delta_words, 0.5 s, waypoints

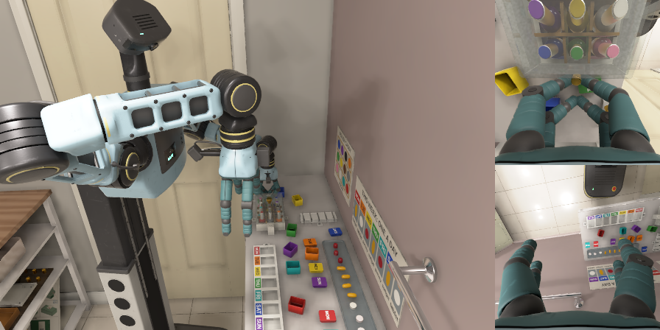R -29 375 545, 0 100 0, 15 0 99, 112, tips 19 -66 131, 19 66 131, -19 66 131, -19 -66 131. L 44 781 1217, 0 100 0, -100 0 1, 7, tips 18 10 130, 19 -13 130, -19 -5 130, -19 4 130. Base. Camera 831, -2 46 89, 100 5 0

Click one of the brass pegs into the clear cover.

R right 1 tipaway 0i500500500m500500500 L left 1 down 7 away 1 tipaway 0 close 7t500481490i500531481m500528481r500472480 B500500500
